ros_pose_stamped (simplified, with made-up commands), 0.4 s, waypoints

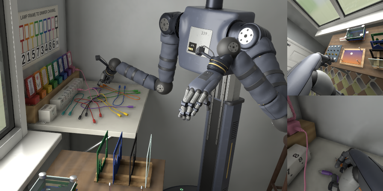R 206 -692 32, 38 -33 -86, -64 -76 0, 8, tips 17 30 106, 18 63 108, 6 43 74, -10 40 66, -22 39 60. L 423 292 260, 0 0 -100, -100 0 0, 96, tips 15 12 123, 21 -106 124, 4 -106 125, -13 -107 122, -28 -104 102. Base. Camera 1150 934 646, -59 -74 -34, -79 61 5
right_pose: {position: {x: 0.2064, y: -0.6915, z: 0.0322}, orientation: {x: 0.907, y: -0.331, z: 0.244, w: 0.091}}
right_gripper: {position: 0.0076}
right_thumb: {thumb_x: 0.0174, thumb_y: 0.0304, thumb_z: 0.1064}
right_index: {index_x: 0.0180, index_y: 0.0630, index_z: 0.1079}
right_middle: {middle_x: 0.0062, middle_y: 0.0432, middle_z: 0.0740}
right_ring: {ring_x: -0.0102, ring_y: 0.0400, ring_z: 0.0658}
right_little: {little_x: -0.0217, little_y: 0.0386, little_z: 0.0595}
left_pose: {position: {x: 0.4231, y: 0.2916, z: 0.2602}, orientation: {x: 0.707, y: -0.707, z: 0.000, w: 0.000}}
left_gripper: {position: 0.0960}
left_thumb: {thumb_x: 0.0151, thumb_y: 0.0120, thumb_z: 0.1231}
left_index: {index_x: 0.0211, index_y: -0.1057, index_z: 0.1242}
left_middle: {middle_x: 0.0040, middle_y: -0.1062, middle_z: 0.1253}
left_ring: {ring_x: -0.0125, ring_y: -0.1069, ring_z: 0.1215}
left_little: {little_x: -0.0281, little_y: -0.1044, little_z: 0.1022}
base: {forward: 0.0000, left: 0.0000, turn_left: 0.000}

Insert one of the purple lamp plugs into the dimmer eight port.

right_pose: {position: {x: 0.2020, y: -0.6966, z: 0.0300}, orientation: {x: 0.928, y: -0.265, z: 0.253, w: 0.072}}
right_thumb: {thumb_x: 0.0174, thumb_y: 0.0305, thumb_z: 0.1064}
right_index: {index_x: 0.0172, index_y: 0.0625, index_z: 0.1078}
right_middle: {middle_x: 0.0062, middle_y: 0.0437, middle_z: 0.0733}
right_ring: {ring_x: -0.0103, ring_y: 0.0402, ring_z: 0.0653}
right_little: {little_x: -0.0209, little_y: 0.0388, little_z: 0.0589}
left_pose: {position: {x: 0.4231, y: 0.2907, z: 0.2604}, orientation: {x: 0.707, y: -0.707, z: 0.000, w: 0.000}}
base: {forward: 0.0002, left: 0.0000, turn_left: 0.001}
